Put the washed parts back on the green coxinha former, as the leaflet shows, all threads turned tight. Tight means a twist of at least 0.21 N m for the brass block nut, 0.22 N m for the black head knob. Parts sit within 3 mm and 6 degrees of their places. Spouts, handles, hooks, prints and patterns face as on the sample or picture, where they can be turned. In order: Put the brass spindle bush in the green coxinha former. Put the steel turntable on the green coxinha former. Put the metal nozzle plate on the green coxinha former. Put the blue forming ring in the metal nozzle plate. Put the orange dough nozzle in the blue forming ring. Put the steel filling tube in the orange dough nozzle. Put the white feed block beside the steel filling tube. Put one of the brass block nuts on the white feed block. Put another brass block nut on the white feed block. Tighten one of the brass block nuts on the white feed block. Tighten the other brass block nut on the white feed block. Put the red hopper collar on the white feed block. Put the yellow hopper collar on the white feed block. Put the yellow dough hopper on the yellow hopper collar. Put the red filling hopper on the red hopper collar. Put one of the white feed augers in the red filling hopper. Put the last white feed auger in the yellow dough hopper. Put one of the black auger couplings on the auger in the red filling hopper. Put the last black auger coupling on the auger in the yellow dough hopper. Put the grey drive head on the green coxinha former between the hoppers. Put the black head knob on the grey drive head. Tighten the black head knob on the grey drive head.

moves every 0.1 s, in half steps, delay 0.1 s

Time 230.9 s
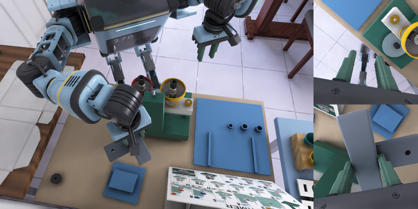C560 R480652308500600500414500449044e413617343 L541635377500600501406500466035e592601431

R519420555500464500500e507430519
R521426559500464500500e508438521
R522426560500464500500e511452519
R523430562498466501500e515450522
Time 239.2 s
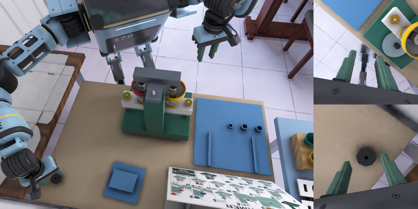C560 R394708289499600499419499442054e361637356 L541635377500600501406500466035e592600431

hold
R501520502
R499540503
R499544503
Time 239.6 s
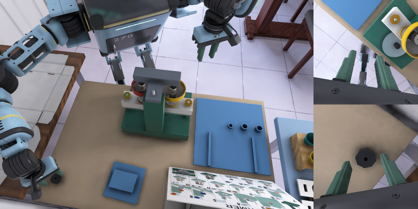C560 R394711289499600499419499442054e361637356 L541635377500600501406500466035e592600431

R500534500
R500520500
hold
hold
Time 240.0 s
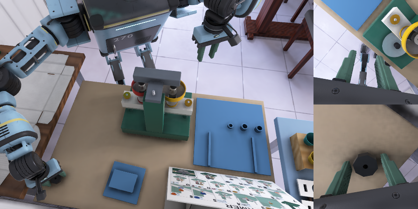C560 R394717289499600499419499442054e362640356 L541635377500600501406500466035e592600431

hold
R500500500500500500460
R500500500500500500460
R500500500500500500460
R500500500500500500461
